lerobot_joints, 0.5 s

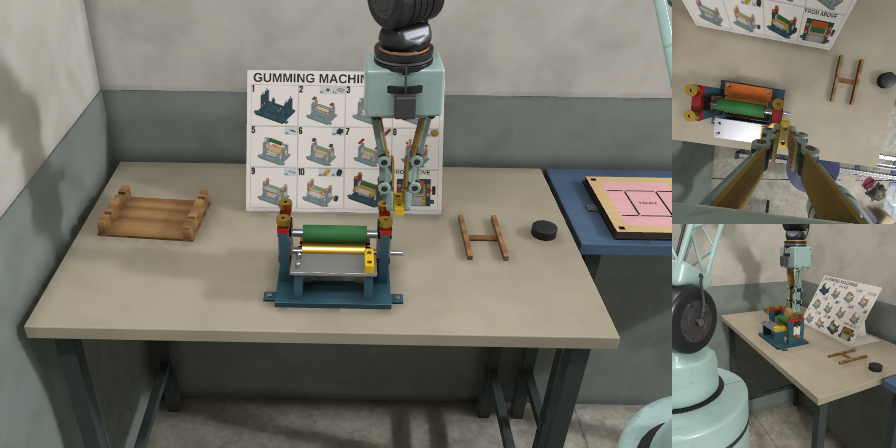R joints 56 24 118 -2 38 35, 377 -522 1014, -3 -1 -100, -100 -2 3, 15. Torso joints 98. Base. Camera 468 509 1627, 1 -84 -55, -100 -2 1
{"j1.pos": 55.6, "j2.pos": 24.4, "j3.pos": 118.3, "j4.pos": -2.3, "j5.pos": 37.9, "j6.pos": 34.9, "grip.pos": 8, "t1.pos": 97.6, "forward.pos": 0.0, "left.pos": 0.0, "turn_left.pos": 0.0}

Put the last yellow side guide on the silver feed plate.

{"j1.pos": 45.3, "j2.pos": 28.7, "j3.pos": 111.2, "j4.pos": 0.2, "j5.pos": 40.2, "j6.pos": 44.1, "grip.pos": 4, "t1.pos": 97.6, "forward.pos": -0.1, "left.pos": -0.1, "turn_left.pos": 0.0}
